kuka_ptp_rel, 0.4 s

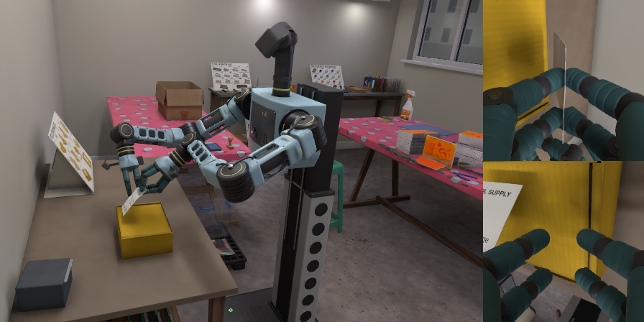R joints 49 19 -32 68 68 -99 120, 547 -112 129, -12 50 -86, -8 -86 -50, 20, tips 19 -18 131, 19 18 131, -19 17 131, -19 -18 131. L joints 66 16 -85 106 -163 91 84, 527 -21 182, 77 -1 -64, 64 -1 77, 0, tips 19 7 130, 19 -5 131, -19 -6 130, -19 6 131. Torso joints 693. Base. Camera 703 1200 729, -37 -86 -34, -93 37 6

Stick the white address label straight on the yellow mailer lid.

R: PTP_REL {A1 0.06, A2 0.03, A3 0.04, A4 0.14, A5 0.04, A6 -0.13, A7 0.13}
L: PTP_REL {A1 2.86, A2 0.10, A3 -6.81, A4 -0.89, A5 0.98, A6 -2.80, A7 5.97}
SET_torso({t1 -1.2})
